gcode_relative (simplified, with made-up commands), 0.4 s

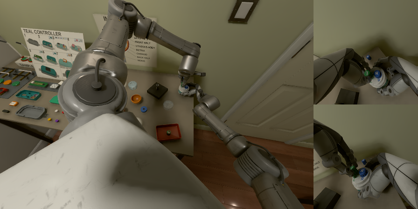R 616 365 27, -28 83 -47, 95 32 0, 66, tips 11 5 134, 25 87 135, 7 88 135, -11 47 60. L 605 380 84, 0 0 -100, -74 -67 0, 15, tips 16 -34 134, 26 -65 136, 6 -64 135, -11 -46 60. Base. Head 50 54. Camera 103 59 625, 37 45 -81, 77 -64 0

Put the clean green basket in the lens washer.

T1 G91 G1 X0.0 Y0.0 Z0.0 A0.0 B0.0 C0.0 S50.2
T2 G91 G1 X0.1 Y-0.1 Z-5.6 A0.0 B0.0 C0.0 S0.2
T2 M100 (middle) 1.1 -0.6 0.0
